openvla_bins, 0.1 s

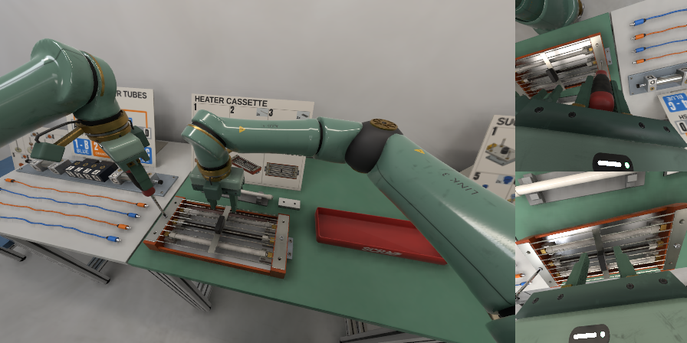R -89 88 453, 0 74 68, 98 12 -13, 45. L -261 20 388, 0 74 68, -78 -43 46, 29. Base. Head -8 43. Camera 473, 0 -73 -68

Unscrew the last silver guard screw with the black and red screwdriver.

128 128 128 128 128 128 105 128 129 129 128 96 99 0 128 128 128 128 128
